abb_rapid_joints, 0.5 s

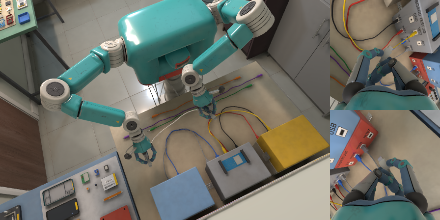R joints 104 75 -116 125 52 -51 -91, 494 -302 87, 57 -2 -82, -82 0 -57, 0, tips 0 24 80, 13 0 122, 0 -5 97, -12 0 122. L joints 126 24 -105 109 86 -73 -51, 431 28 153, 54 20 -82, 77 28 57, 0, tips 0 -24 79, 13 0 123, 0 5 97, -12 0 123. Torso joints 422. Base. Camera 774 -205 1021, -46 6 -89, 36 92 -13
T_ROB_R: MoveAbsJ [104.0,75.2,-115.7,125.1,52.1,-50.6,-90.6], vmax, fine, tool0;
T_ROB_R: g_MoveTo 0.0;
T_ROB_R: Set_thumb [0.0,24.0,79.6];
T_ROB_R: Set_index [12.9,0.0,122.2];
T_ROB_R: Set_middle [0.0,-5.0,97.2];
T_ROB_R: Set_ring [-12.3,0.0,122.3];
T_ROB_L: MoveAbsJ [126.2,24.1,-104.7,109.4,86.2,-73.1,-50.8], vmax, fine, tool0;
T_ROB_L: g_MoveTo 0.0;
T_ROB_L: Set_thumb [0.0,-24.1,79.5];
T_ROB_L: Set_index [12.9,0.0,122.8];
T_ROB_L: Set_middle [0.0,5.2,96.8];
T_ROB_L: Set_ring [-12.4,0.0,122.8];
Set_torso [422.1];
Set_base [0.0,0.0,0.0];

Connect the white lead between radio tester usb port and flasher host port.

T_ROB_R: MoveAbsJ [97.6,65.3,-116.1,105.2,55.8,-38.4,-100.9], vmax, fine, tool0;
T_ROB_R: Set_thumb [0.0,23.8,84.7];
T_ROB_R: Set_index [-1.9,0.0,113.6];
T_ROB_R: Set_middle [0.0,-12.0,85.2];
T_ROB_R: Set_ring [2.6,0.0,113.7];
T_ROB_L: MoveAbsJ [125.1,21.1,-103.6,102.9,85.9,-72.4,-56.4], vmax, fine, tool0;
T_ROB_L: Set_thumb [0.0,-23.8,84.6];
T_ROB_L: Set_index [-1.3,0.0,115.5];
T_ROB_L: Set_middle [0.0,12.1,85.2];
T_ROB_L: Set_ring [2.7,0.0,114.7];
